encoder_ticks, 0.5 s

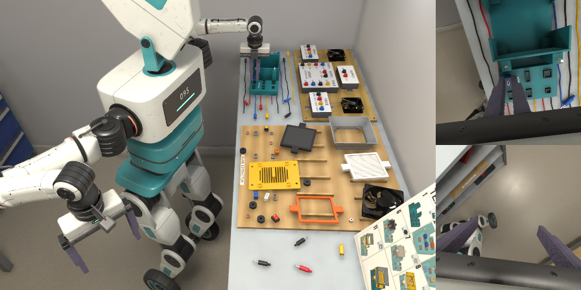R joints 82 112 -54 125 -70 111 -139, 220 -470 229, 0 0 -100, -40 -92 0, 128. L joints 101 137 -98 117 83 -93 -90, 115 589 57, 0 0 -100, 94 35 0, 14. Torso joints 373. Base. Camera 705 -711 993, -39 61 -69, 87 48 -6
2980,3327,1433,3467,1250,3312,461,128,3194,3610,931,3374,2988,995,1025,14,373,0,0,2048

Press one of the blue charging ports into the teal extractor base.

2979,3318,1443,3470,1254,3321,475,128,3208,3606,875,3357,2961,1031,1020,0,371,0,0,2048
